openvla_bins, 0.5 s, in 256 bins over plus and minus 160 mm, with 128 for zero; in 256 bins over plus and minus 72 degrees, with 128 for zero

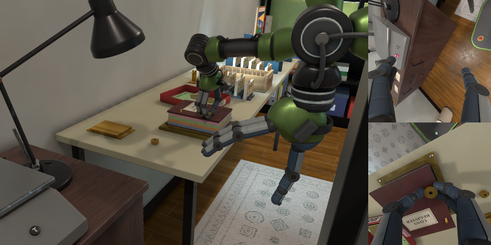R 86 -34 1112, -4 92 39, -71 25 -66, 17, tips 0 -17 144, 12 16 146, -12 18 146. L 100 80 520, -61 70 36, 79 59 18, 126, tips 0 75 145, 12 -74 147, -12 -74 147. Base. Camera 1286, 3 -92 -39

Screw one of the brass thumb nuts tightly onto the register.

128 128 128 128 111 121 55 128 117 130 128 137 130 128 138 130 128 128 128 128 128 128 255 128 128 128 128 128 128 128 128 128 128 128 128
